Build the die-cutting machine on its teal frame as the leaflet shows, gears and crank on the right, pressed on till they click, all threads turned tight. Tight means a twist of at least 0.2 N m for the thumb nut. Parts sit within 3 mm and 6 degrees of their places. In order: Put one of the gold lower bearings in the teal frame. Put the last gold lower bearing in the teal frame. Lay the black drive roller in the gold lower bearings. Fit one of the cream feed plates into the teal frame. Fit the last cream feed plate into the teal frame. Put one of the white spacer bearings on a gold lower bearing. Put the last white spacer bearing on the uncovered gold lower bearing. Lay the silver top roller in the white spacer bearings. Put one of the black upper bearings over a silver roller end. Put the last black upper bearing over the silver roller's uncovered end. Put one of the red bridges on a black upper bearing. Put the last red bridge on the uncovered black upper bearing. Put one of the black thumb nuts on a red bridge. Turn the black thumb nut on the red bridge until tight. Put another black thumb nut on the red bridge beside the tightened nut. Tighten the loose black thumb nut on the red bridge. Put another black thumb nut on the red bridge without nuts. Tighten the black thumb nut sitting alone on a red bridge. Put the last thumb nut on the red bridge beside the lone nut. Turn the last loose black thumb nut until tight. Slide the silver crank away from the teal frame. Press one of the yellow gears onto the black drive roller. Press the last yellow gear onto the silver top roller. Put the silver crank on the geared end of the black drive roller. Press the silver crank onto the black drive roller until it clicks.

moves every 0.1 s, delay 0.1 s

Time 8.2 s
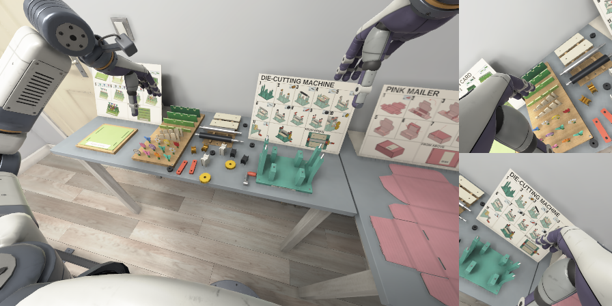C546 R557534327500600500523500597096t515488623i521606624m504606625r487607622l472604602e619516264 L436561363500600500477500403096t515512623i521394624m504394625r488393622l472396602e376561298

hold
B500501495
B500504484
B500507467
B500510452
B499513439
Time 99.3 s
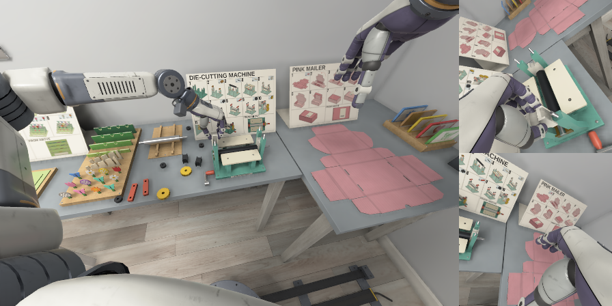C546 R557534327500600500523500597096t515488623i521606624m504606625r487607622l472604602e618515264 L486594361502600499403502474016t514470624i521440626m504438625r489437621l473430610e393534313

L500523500
L500521500500500502500
L500517500
L500513500
L500510500
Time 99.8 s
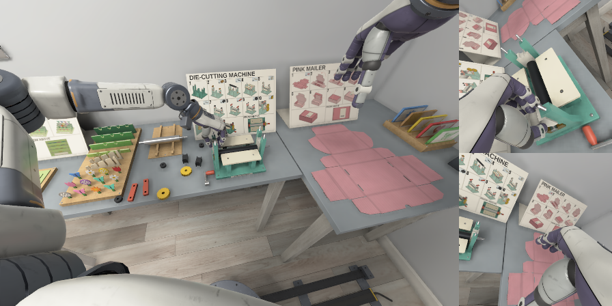C546 R557534327500600500523500597096t515488623i521606624m504606625r487607622l472604602e618515264 L486605361499600499403498474016t514470624i521440626m504438625r489437621l473430610e395536316

L499509500500500498500
L499509500500500497500
hold
L500502500
hold
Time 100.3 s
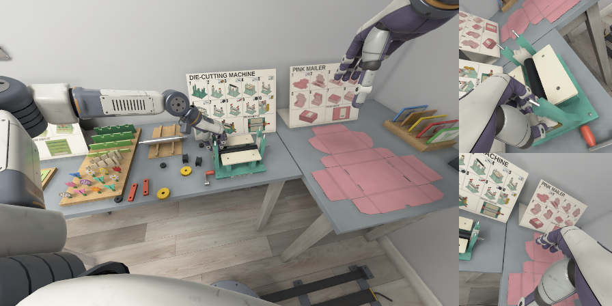C546 R557534327500600500523500597096t515488623i521606624m504606625r487607622l472604602e619516264 L486608361502600499403501474016t514470624i521440626m504438625r489437621l473430610e394539316

hold
Lt500492498i500505499m500503499r500497500l500498500
Lt501500500i500501500m500501500r500499500l499500500
L500501500t500502500i500498500m500498500r500498500l500498500
Lt500504500i500496500m500496500r500497500l500496500
Lt500509499i500487499m500488499r500490500l500490500
Lt500511500i500487500m500488500r499491501
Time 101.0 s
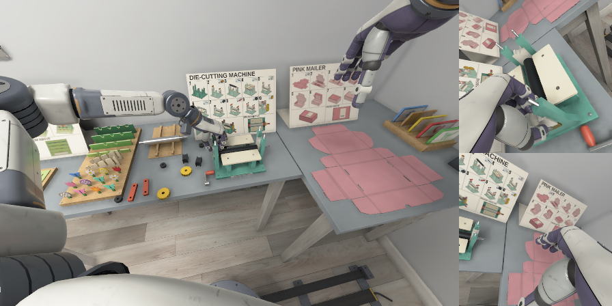C546 R557534327500600500523500597096t515488623i521606624m504606625r487607622l472604602e619516264 L486609361501600499403501474024t514474624i521436626m504435626r489433621l473426610e394539316

Lt501506500m500492500l500498499
Li500497500
hold
Lt500499500r500499500
L500499500
L500498500
L500491500e500495499
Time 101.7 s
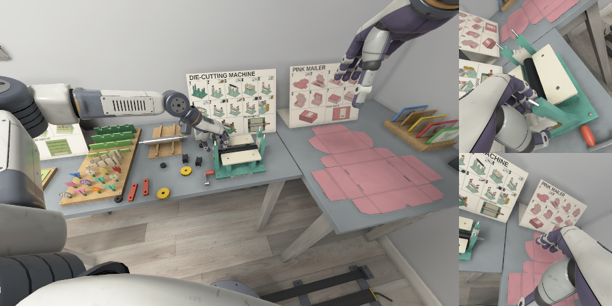C546 R557534327500600500523500597096t515488623i521606624m504606625r487607622l472604602e619516264 L486609361501600499403501474041t515481624i521425626m504425625r488425622l473422609e394539316

L500480500e499489497
L498466501500499500500e497485494
L495454502500497500500e495482491
L492456504500495500500
L492471504500495501500
